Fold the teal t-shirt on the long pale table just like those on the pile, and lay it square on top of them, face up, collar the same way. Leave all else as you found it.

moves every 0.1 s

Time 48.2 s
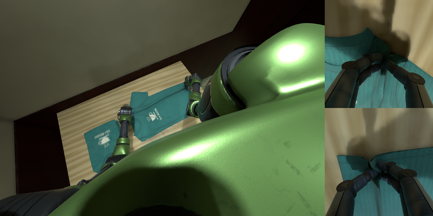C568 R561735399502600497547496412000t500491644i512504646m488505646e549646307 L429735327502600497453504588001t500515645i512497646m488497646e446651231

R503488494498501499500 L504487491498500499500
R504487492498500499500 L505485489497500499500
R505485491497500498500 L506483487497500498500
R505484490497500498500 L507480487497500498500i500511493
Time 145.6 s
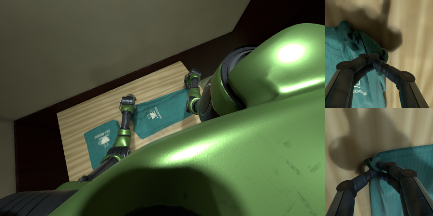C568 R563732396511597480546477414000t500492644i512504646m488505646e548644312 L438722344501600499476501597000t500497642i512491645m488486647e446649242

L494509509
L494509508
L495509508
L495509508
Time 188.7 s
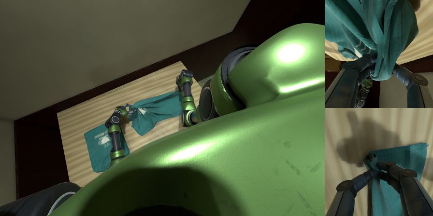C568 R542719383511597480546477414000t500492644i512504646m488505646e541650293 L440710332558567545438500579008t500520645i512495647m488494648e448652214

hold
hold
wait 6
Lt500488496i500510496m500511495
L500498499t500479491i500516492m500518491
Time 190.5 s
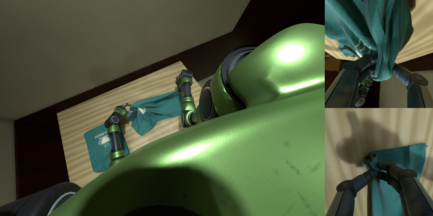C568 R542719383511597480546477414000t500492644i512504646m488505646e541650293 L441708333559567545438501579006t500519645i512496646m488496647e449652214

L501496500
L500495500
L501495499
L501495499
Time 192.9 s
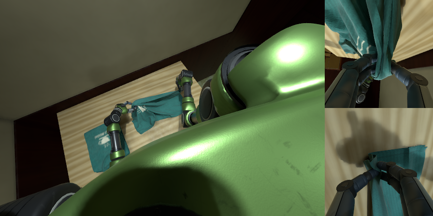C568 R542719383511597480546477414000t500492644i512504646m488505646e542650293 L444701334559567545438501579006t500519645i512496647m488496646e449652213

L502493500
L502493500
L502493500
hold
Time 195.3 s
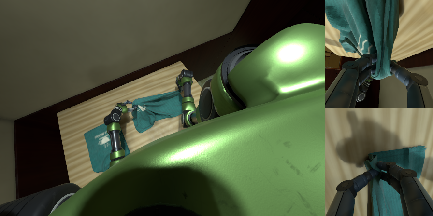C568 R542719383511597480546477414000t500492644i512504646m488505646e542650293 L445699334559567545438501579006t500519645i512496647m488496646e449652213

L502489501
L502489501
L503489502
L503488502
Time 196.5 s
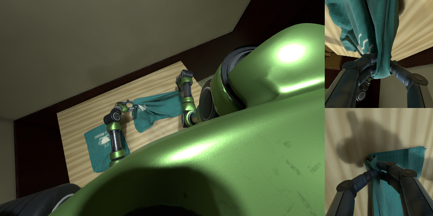C568 R542719383511597480546477414000t500492644i512504646m488505646e542650292 L446696335559568544438502579006t500519645i512495647m488496646e449652213

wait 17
L502487503
L503486503
L503485503
L503485503
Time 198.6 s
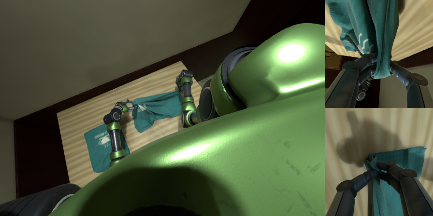C568 R542719383511597480546477414000t500492644i512504646m488505646e542650292 L446696335559568544438502579006t500519645i512495647m488496646e450652213

L503485503
L503484504
L504484504
L504484504
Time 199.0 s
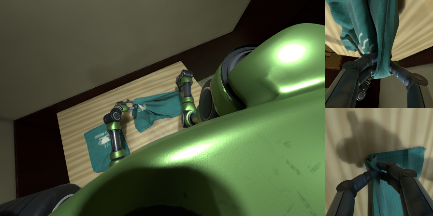C568 R542719383511597480546477414000t500492644i512504646m488505646e543650292 L447695335559568544438502579006t500519645i512495648m488496646e450652213

L504483504
hold
L504483504
L504482504
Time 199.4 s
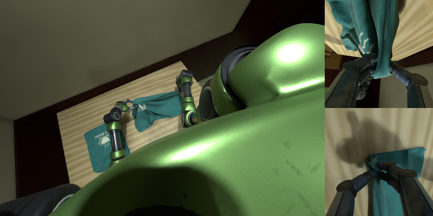C568 R542719383511597480546477414000t500492644i512504646m488505646e543650292 L447694335559568544438502579006t500519645i512495648m488496646e450652213

L504482504
L504482504
L504482504
L503482504
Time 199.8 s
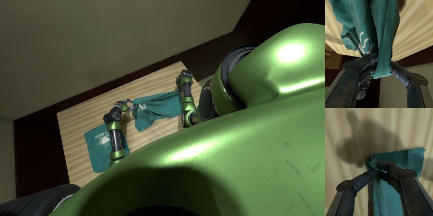C568 R542719383511597480546477414000t500492644i512504646m488505646e543650292 L448693335559568544438502579006t500519645i512495648m488496646e450652213

L503482504
hold
hold
hold
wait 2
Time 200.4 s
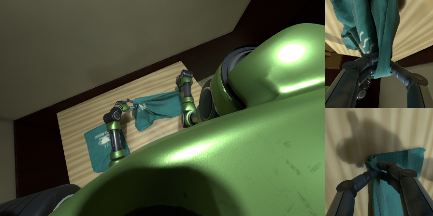C568 R543719383511597480546477414000t500492644i512504646m488505646e543650292 L448693335559568544438503579006t500519645i512495648m488496646e450652213

L500490503
L497496501
L496501500
L496503499
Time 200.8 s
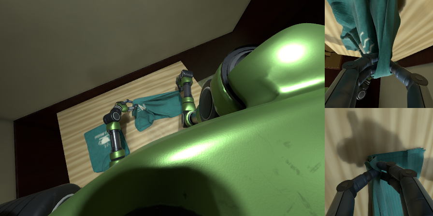C568 R542719383511597480546477414000t500492644i512504646m488505646e542650292 L446695335559568544438502579006t500519645i512495647m488496646e449652213

L496506498
L496508498501500501500
L496509498
L497510498
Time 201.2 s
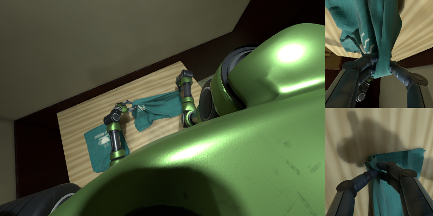C568 R542719383511597480546477414000t500492644i512504646m488505646e542650293 L444699335558568545438501579006t500519644i512495647m488496646e449652214

L497510497500500501500
L499511497
L500510498499500501500
L501509499499500502500
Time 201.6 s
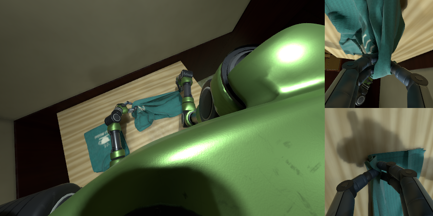C568 R542719383511597480546477414000t500492644i512504646m488505646e541650293 L444703335558568544438501579006t500518644i512496647m488496646e448652214

L503508500498500503500
L504507502498501503500
L506507503497501504500
L508506504497501505500
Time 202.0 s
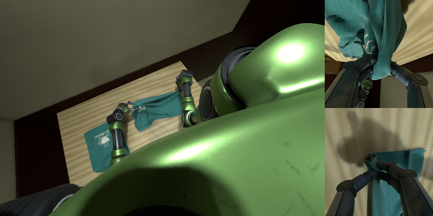C568 R542719383511597480546477414000t500492644i512504646m488505646e541650293 L445706336555572542439501579005t500518644i512495647m488496646e448652216

L509506504497502505500
L510505504496502506500
L511505505496502506500
L511505506495502506500
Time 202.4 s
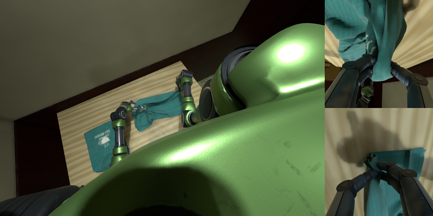C568 R542719383511597480546477414000t500492644i512504646m488505646e541650293 L449708338551578537441500581005t500518644i512495647m488496646e447652218

L511506506496502506500
L510506505496502506500
L510506505496502506500
L509506505496502506500
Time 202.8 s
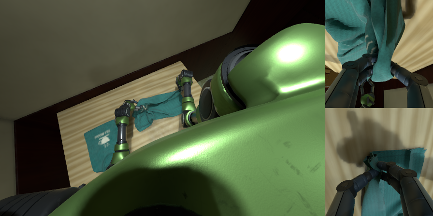C568 R542719383511597480546477414000t500492644i512504646m488505646e541650293 L452711340546583531443501582005t500518644i512495647m488496646e447652222

L509507504496502506500
L508508504496502506500
L508509504496502506500
L508509503496502507500
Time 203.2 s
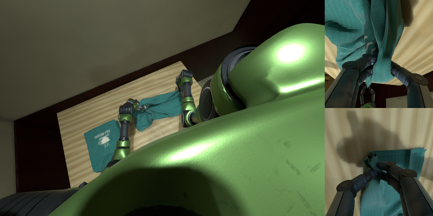C568 R542719383511597480546477414000t500492644i512504646m488505646e541650293 L455714341541588526445501583005t500518644i512495647m488496646e447652226

L508509503496502507500
L508509503496502507500
L508510503496502506500
L508510503497502506500
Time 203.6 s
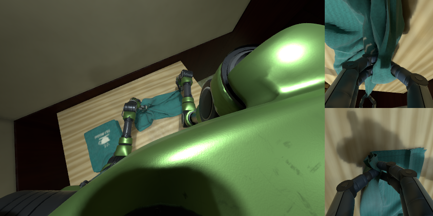C568 R542719383511597480546477414000t500492644i512504646m488505646e541650293 L458718343534592521447501585005t500518644i512495647m488496646e447651231

L508511503496502507500
L507511502496502507500
L507511503496502507500
L507511502496502507500
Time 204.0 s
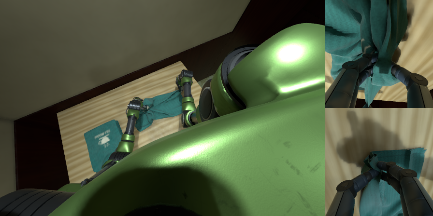C568 R542719383511597480546477414000t500492644i512504646m488505646e541650293 L460722344527595515449501586005t500518644i512495647m488496646e448650235

L505507501
hold
hold
L500499499
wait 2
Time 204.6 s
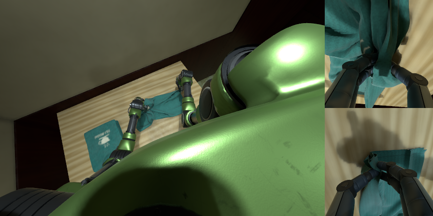C568 R542719383511597480546477414000t500492644i512504646m488505646e541650293 L461724344524596513449501586005t500518644i512495647m488496646e449650238

L501499500
hold
L502498500
L503498500
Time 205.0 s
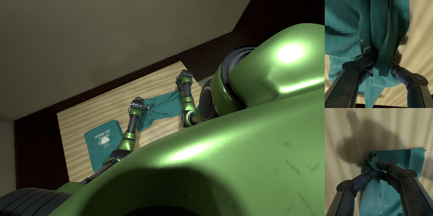C568 R542719383511597480546477414000t500492644i512504646m488505646e541650293 L461724344524596513449501586005t500518644i512495647m488496646e449650238

L504497501
L504497501
L503497501
L503498501
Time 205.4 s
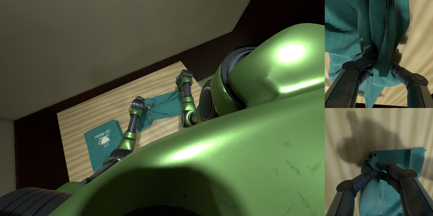C568 R542719383511597480546477414000t500492644i512504646m488505646e541650293 L463723345524596513449501586005t500518644i512495647m488496646e449650239

L503498501
L503497501
L503497501
L503497501
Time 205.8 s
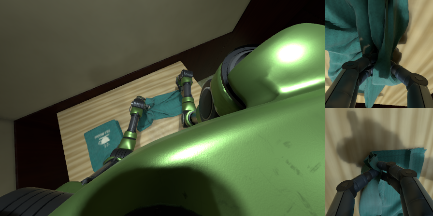C568 R542719383511597480546477414000t500492644i512504646m488505646e541650293 L464723346524596513449501586005t500518644i512495647m488496646e450649239

L504497501
L504497501
L504497501
L504497501
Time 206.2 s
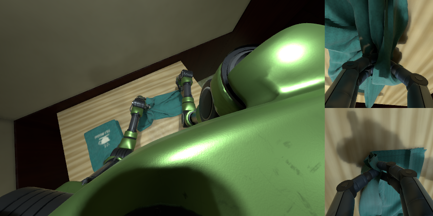C568 R542719383511597480546477414000t500492644i512504646m488505646e542650293 L465722346524596513449501586005t500518644i512495647m488496646e450649240

L504497502
L505497502
L505496502
L505496502501501500500
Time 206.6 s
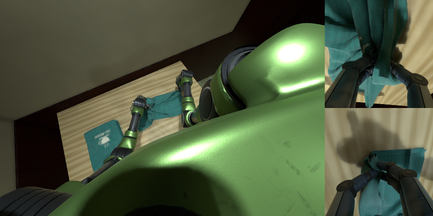C568 R542719383511597480546477414000t500492644i512504646m488505646e542650293 L466722347524596513449501586005t500518644i512495647m488496646e450649240

L505496503
L505496503
L505495503
L506495504
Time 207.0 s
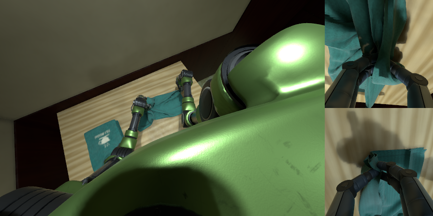C568 R542719383511597480546477414000t500492644i512504646m488505646e542650293 L467722347524596513450501586005t500518644i512495647m488496646e451649241

L506495504
L506495504
L506495504
L507495504
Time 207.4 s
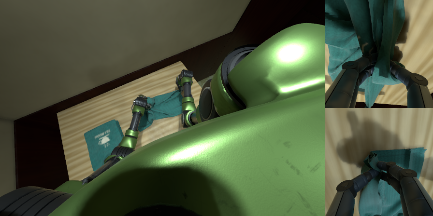C568 R542719383511597480546477414000t500492644i512504646m488505646e542650293 L468721348523596513450501586005t500518644i512495647m488496646e451649242

L507494504
L508494504
L508494505
L508494505
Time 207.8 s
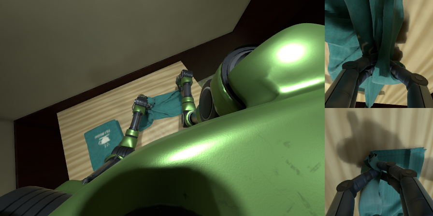C568 R542719383511597480546477414000t500492644i512504646m488505646e542650293 L469721348523596512449501586005t500518644i512495647m488496646e452649242

L509494505
L509493506
L509493506
L509492506
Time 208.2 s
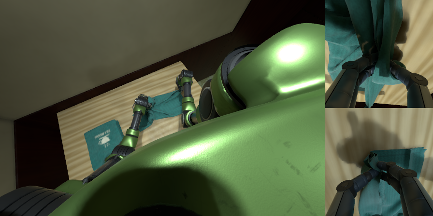C568 R542719383511597480546477414000t500492644i512504646m488505646e542650293 L469721348523596512449501586005t500518644i512495647m488496646e452649243

L510492507
L510492507
L511492508
R501500500500500501500 L511491508
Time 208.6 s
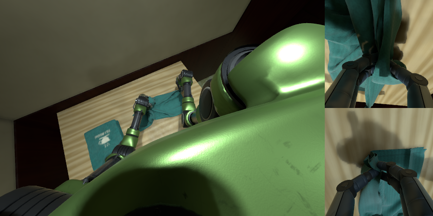C568 R542719383511597480546477414000t500492644i512504646m488505646e542650293 L470721349523597512449502586005t500518644i512495647m488496646e452648243

hold
L510491508
hold
hold
hold
hold
hold
hold
hold
hold
hold
hold
hold
hold
hold
hold
hold
hold
L509491507
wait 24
L510491508
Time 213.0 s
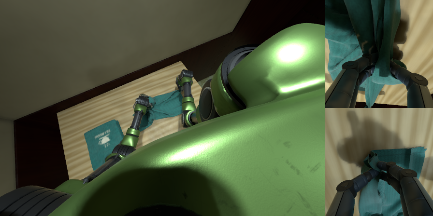C568 R542719383511597480546478414000t500492644i512504646m488505646e543650293 L471721349523597512449502586005t500518644i512495647m488496646e453648244

L511491508
L512490509
L512490509
L512490509
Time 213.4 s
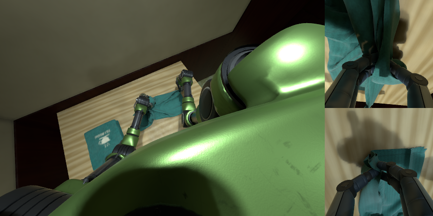C568 R542719383511597480546478414000t500492644i512504646m488505646e543650293 L472720349523597512449502586005t500518644i512495647m488496646e453648244

L512490509
L512490509
L512490509
L512490508
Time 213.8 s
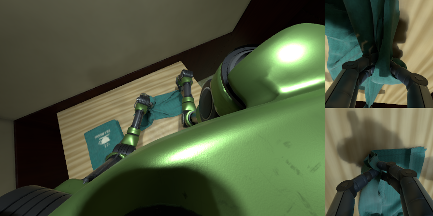C568 R542719383511597480546478414000t500492644i512504646m488505646e543650293 L472720350523597512449502586005t500518644i512495647m488496646e453648245

L513490508
L513490508
L513490509
L512490509
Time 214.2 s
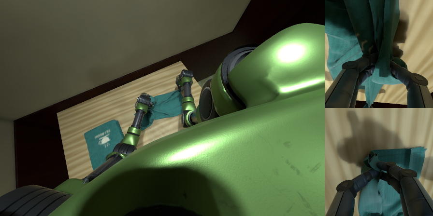C568 R542719383511597480546478414000t500492644i512504646m488505646e543650293 L474719350523597512449502586005t500518644i512495647m488496646e454648245

L512490509
L512490509
L512490509
L512489509
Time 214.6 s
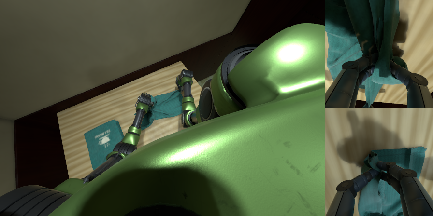C568 R542719383511597480546478414000t500492644i512504646m488505646e543650293 L474719351523597512449502586005t500518644i512495647m488496646e454647246

L512489509
L512489509
hold
hold
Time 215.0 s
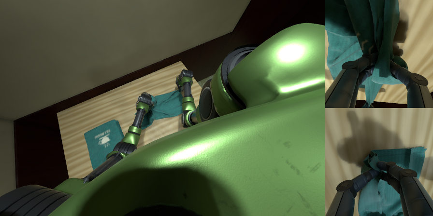C568 R542719383511597480546478414000t500492644i512504646m488505646e543650293 L475719351523597512449502586005t500518644i512495647m488496646e454647247

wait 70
R500499499 L506494505
R498498499 L502497502
R496498499 L500499499
R495498499 L498500497
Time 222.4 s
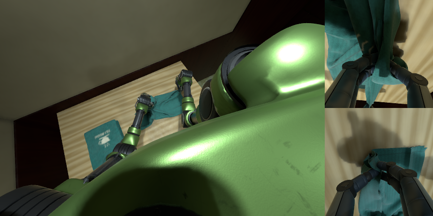C568 R541719383511597480546478414000t500492644i512504646m488505646e542650293 L473720350523596512449501586005t500518644i512495647m488496646e453648245

R495498499 L498501495
R494498499 L497502494501502499500
R494497498 L497501493
R494497498 L497500493501502500500
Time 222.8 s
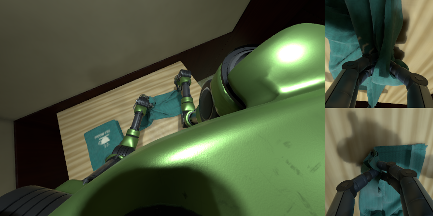C568 R538718383511597480546478414000t500492644i512504646m488505646e541650292 L471721348524596512451501587005t500518644i512495647m488496646e452649243

R494497498 L497498491501502500500
R494497499 L498498489502503500500
R494497498 L499497487502503500500
R494497498 L501496486503504499500
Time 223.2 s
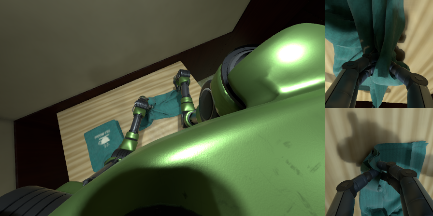C568 R536717382511597480546478414000t500492644i512504646m488505646e541651292 L470721344524596513453500588005t500518644i512495647m488496646e451650238

R493497498 L502496484503505499500
R493497498 L503495483504505499500
R493497498 L503495482504506499500
R494497498 L504495482505506499500
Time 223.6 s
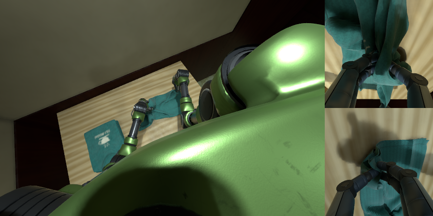C568 R534717382511597480546478414000t500492644i512504646m488505646e540651292 L471719339526595516459496591005t500518644i512495647m488496646e449651231

R494497498 L504495482505506499500
R494497498 L504496481505506499500
R493497498 L503495482505506499500
R493497498 L502495483504506499500
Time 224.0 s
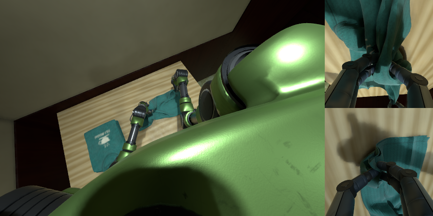C568 R531716382511597480546478414000t500492644i512504646m488505646e540651292 L473718333529594519465492593005t500518644i512495647m488496646e448652223

R494497499 L501495484504505499500
R494497499 L500496484504505500500
R494497499 L499496484504505500500
R494497498 L499496484504505499500
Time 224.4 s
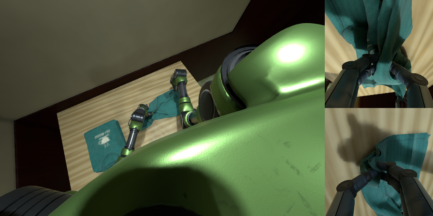C568 R529715382511597480546478414000t500492644i512504646m488505646e540651292 L472717328530593522471488595005t500518644i512495647m488496646e447652216

R494497498 L498496484504504499500
R494497498 L498496484504504499500
R494497498 L498496484504504500500
R493497498 L498496485504504500500
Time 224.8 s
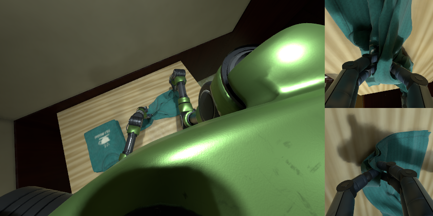C568 R527715382511597480546478414000t500492644i512504646m488505646e539651292 L472716323532592524475483595005t500518644i512495647m488496646e446652209

R493497498 L497496484504505499500
R494498498 L496496484504505499500
L496496484504504499500
L496497485503504500500
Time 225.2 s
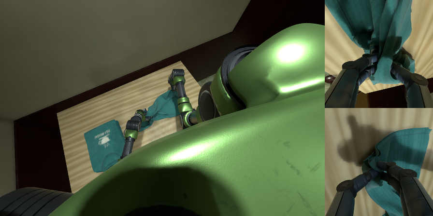C568 R525714382511597480546478414000t500492644i512504646m488505646e539651292 L470715318534590527480479596005t500518644i512495647m488496646e446651203

R500499499 L497497490
L499498494
hold
L501499498501500500500
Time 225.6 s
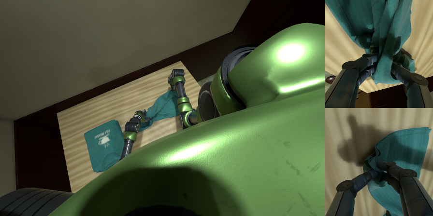C568 R525714382511597480546478414000t500492644i512504646m488505646e539651292 L469715316534590527481478596005t500518644i512495647m488496646e446650200

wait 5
R501499499
hold
hold
L502498499
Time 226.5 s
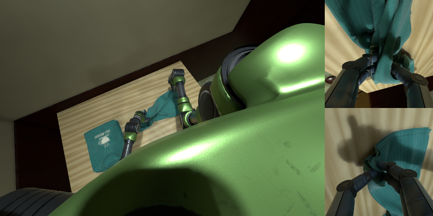C568 R525714382511597480546478414000t500492644i512504646m488505646e539651292 L469715316534590528481478596005t500518644i512495647m488496646e445650200

L504497498
L506495498
L506495497
L506494497
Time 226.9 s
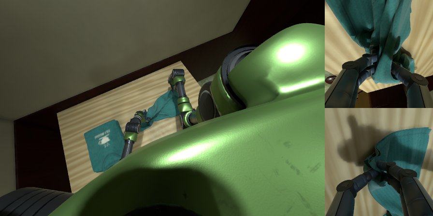C568 R525714382511597480546478414000t500492644i512504646m488505646e539651292 L470714316534590528481478596005t500518644i512495647m488496646e445650199

L507495497
L507494497
L508494497
L508493497
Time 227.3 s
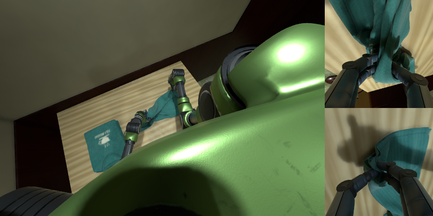C568 R525714381511597480546478414000t500492644i512504646m488505646e539651291 L472713315534590528481478596005t500518644i512495647m488496646e445650199

L508493497
L509493497
L509492496
L510492496
